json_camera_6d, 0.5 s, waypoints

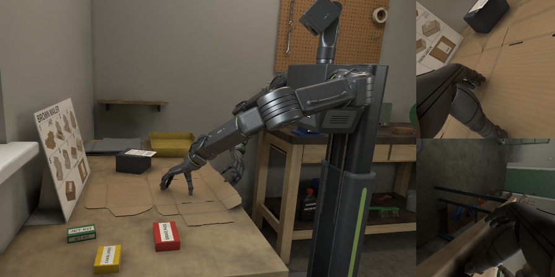R 74 155 1193, -69 70 -18, 54 33 -77, 74, tips 12 -3 105, 18 83 105, 3 83 105, -10 83 102, -23 84 88. L -105 178 1068, -10 97 23, 91 18 -38, 81, tips 11 10 102, 18 -89 104, 3 -90 105, -11 -90 102, -24 -88 86. Base. Camera 1221, 5 -98 -21
{"right": {"position": [0.074, 0.155, 1.193], "rotation": [0.485, 0.629, 0.608, 0.540, 0.331, -0.774], "gripper": 0.074, "thumb": [0.012, -0.003, 0.105], "index": [0.018, 0.083, 0.105], "middle": [0.003, 0.083, 0.105], "ring": [-0.010, 0.083, 0.102], "little": [-0.023, 0.084, 0.088]}, "left": {"position": [-0.105, 0.178, 1.068], "rotation": [0.410, -0.174, 0.895, 0.907, 0.185, -0.379], "gripper": 0.081, "thumb": [0.011, 0.010, 0.102], "index": [0.018, -0.089, 0.104], "middle": [0.003, -0.090, 0.105], "ring": [-0.011, -0.090, 0.102], "little": [-0.024, -0.088, 0.086]}, "base": [0.000, 0.000, 0.000]}

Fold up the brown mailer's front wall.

{"right": {"position": [0.072, 0.154, 1.192], "rotation": [0.482, 0.628, 0.611, 0.543, 0.333, -0.771], "gripper": 0.078, "thumb": [0.008, -0.007, 0.103], "index": [0.017, 0.083, 0.105], "middle": [0.003, 0.083, 0.105], "ring": [-0.010, 0.083, 0.102], "little": [-0.023, 0.084, 0.088]}, "left": {"position": [-0.106, 0.188, 1.071], "rotation": [0.409, -0.177, 0.895, 0.904, 0.214, -0.370], "gripper": 0.081, "thumb": [0.016, 0.005, 0.104], "index": [0.018, -0.089, 0.104], "middle": [0.003, -0.090, 0.105], "ring": [-0.011, -0.090, 0.102], "little": [-0.024, -0.088, 0.086]}, "base": [0.000, 0.000, 0.000]}
